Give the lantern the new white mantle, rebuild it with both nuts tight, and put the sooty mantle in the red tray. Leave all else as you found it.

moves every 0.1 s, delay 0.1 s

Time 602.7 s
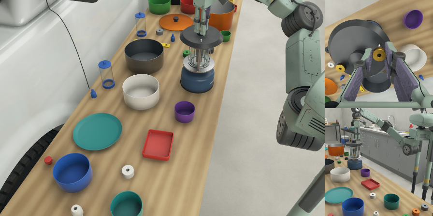C546 R533634486500600500435500424023e609615458

R497495498500512500500
R494503493500513500500
R492508489500516500500
R489513486500519500500
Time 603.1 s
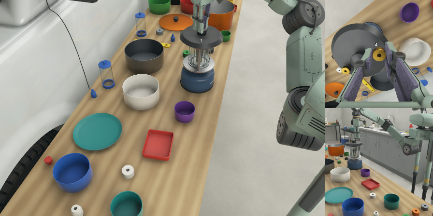C546 R532632484500600500424500435023e608611456

R487516485500520500500
R486518484500520500500
R486519483499520500500
R486520483499520501500
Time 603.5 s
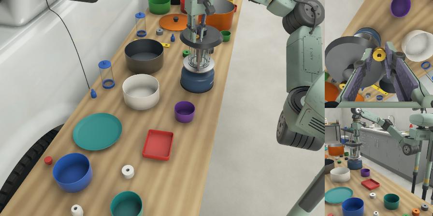C546 R526639478501600501408501461023e607611456

R486521483500521501500e498505503
R486522483500520500500e495510506
R486524483500520500500e494509506
R486524483500520500500
